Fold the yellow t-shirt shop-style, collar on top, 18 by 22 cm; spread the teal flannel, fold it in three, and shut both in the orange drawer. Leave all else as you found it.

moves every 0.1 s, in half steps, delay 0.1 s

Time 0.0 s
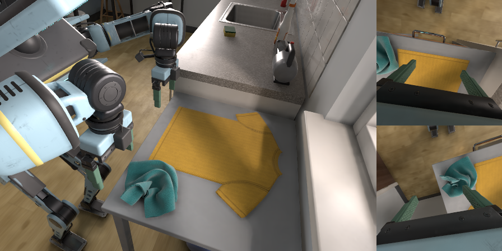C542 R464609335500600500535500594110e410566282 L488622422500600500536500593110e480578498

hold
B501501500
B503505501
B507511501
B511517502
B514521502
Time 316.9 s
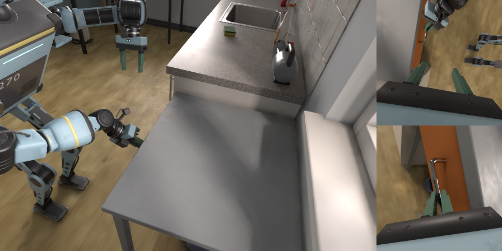C542 R468678413564575515576439476012e388615346 L452620461500595468406510532064e433594550

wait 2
R505496496499502496510
R501496497499502496520
hold
R496502501
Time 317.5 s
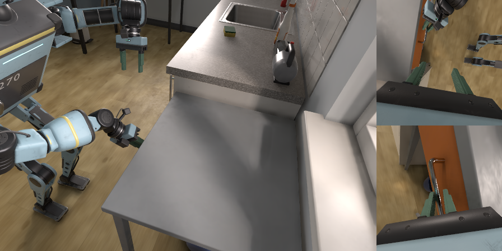C542 R469678413566574515575438476027e388615346 L452620461500595468406510532064e433594550

hold
R498498501
R491490497
R482480495
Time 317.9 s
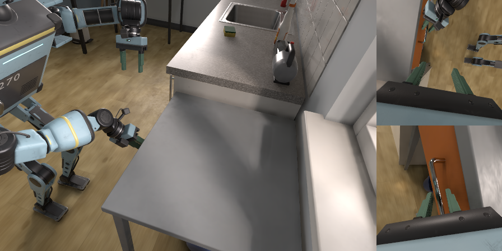C542 R468678413566574514575438476032e387616346 L452620461500595468406510532064e433594550

R475472495
R473470496500500500503e492478482
R473468494
R473466494500500500505
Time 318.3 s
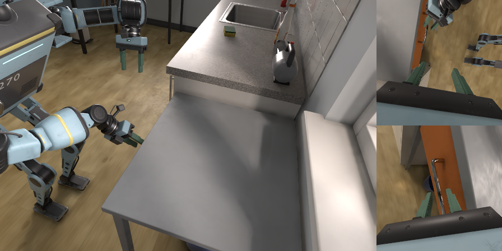C542 R463672412566574514575438476035e386613342 L452620461500595468406510532064e433594550

R470462493
R471460495501500502505
R468460493
R468460493501500502503
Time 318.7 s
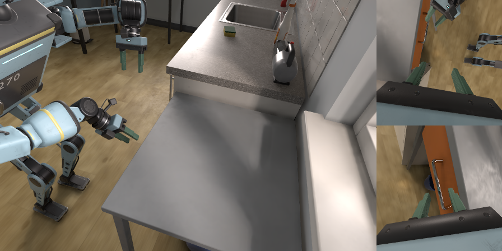C542 R457665411566574514575438476045e383608337 L452620461500595468406510532064e433594550

R466460492502500506500
R466460492503500510503e488462483
R466458492504500511500
R465460490504502511503
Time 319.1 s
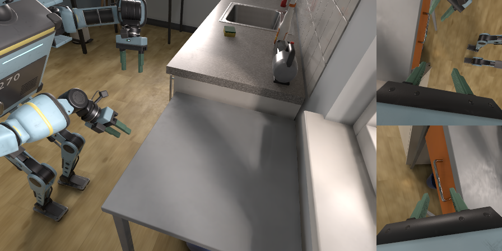C542 R450656409563576515577441475051e380602333 L452620461500595468406510532064e433594550

R465460490504500511500
R467460490504500511503
R469460489504500511500
R469462489504500511503
